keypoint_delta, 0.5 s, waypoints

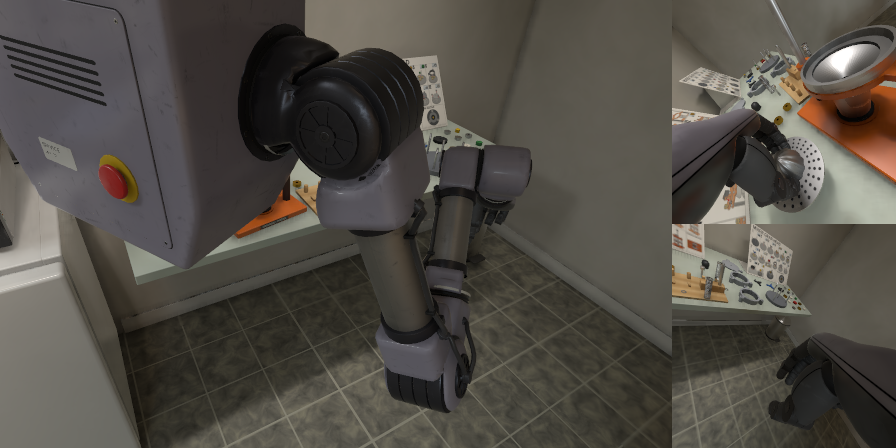R 300 485 674, -3 100 2, 41 -1 91, 31, tips 15 24 124, 22 69 125, 5 70 126, -11 40 66, -27 38 59. L -286 617 1112, 0 100 0, -89 0 -45, 36, tips 15 -22 124, 23 -74 125, 5 -73 125, -12 -41 57, -27 -39 53. Base. Camera 1479, 3 58 81, 100 -6 0

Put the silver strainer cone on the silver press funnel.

R500500500498501496502501504t500500500i500499500m500500500r500500500l500500500 L550405453513500512492499484t502480494i499511498m500511497r500497499l500499498 B500500500
